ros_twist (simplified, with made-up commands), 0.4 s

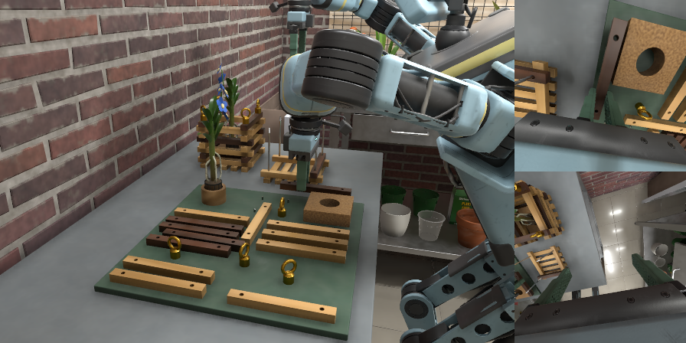R 534 -284 287, 0 0 -100, 0 -100 0, 110. L 417 173 51, 1 0 -100, 1 100 0, 17. Base. Camera 253 1066 433, 27 -89 -36, -96 -29 0

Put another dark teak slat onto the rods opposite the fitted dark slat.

right_twist: {linear: {x: 0.000, y: 0.000, z: 0.000}, angular: {x: 0.00, y: 0.00, z: 0.00}}
right_gripper: {position: 0.110}
left_twist: {linear: {x: 0.045, y: -0.101, z: 0.231}, angular: {x: -0.01, y: 0.00, z: -1.26}}
left_gripper: {position: 0.000}
cmd_vel: {linear: {x: 0.000, y: 0.000}, angular: {z: 0.000}}
